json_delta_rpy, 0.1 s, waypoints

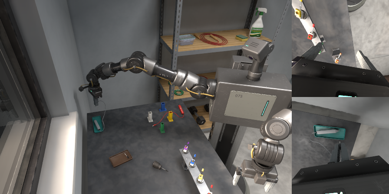R 95 -915 141, 5 -5 -100, -63 -78 1, 7. L 527 -22 208, 0 0 -100, 0 100 0, 110. Base. Camera 1071 -319 975, -79 -20 -58, -24 97 -1

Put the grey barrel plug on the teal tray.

{"right": {"position": {"x": 2.8, "y": -8.6, "z": -32.4}, "rotation": {"roll": -1.4, "pitch": -2.0, "yaw": -7.0}, "grip": 0.00}, "left": {"position": {"x": 0.1, "y": -0.3, "z": 0.7}}, "base": {"forward": 0.0, "left": 0.1, "turn_left": 0.0}}
